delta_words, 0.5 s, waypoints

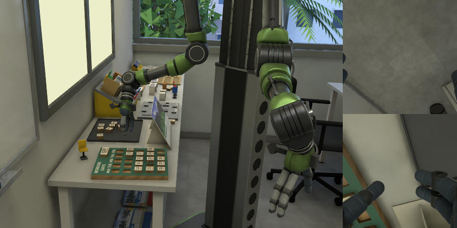R -194 643 1582, 1 100 -1, 23 1 97, 38, tips 0 -28 145, 12 27 146, -12 27 147. L 319 486 776, 0 100 0, 74 0 67, 126, tips 0 75 145, 12 -74 147, -12 -74 147. Base. Camera 720, 1 33 94, 100 -3 0

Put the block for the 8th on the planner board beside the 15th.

R left 35 down 3 away 159 tipaway 1 cw 57 close 1t500501500i500500500m500500500 L right 0 tipaway 0 B500500500
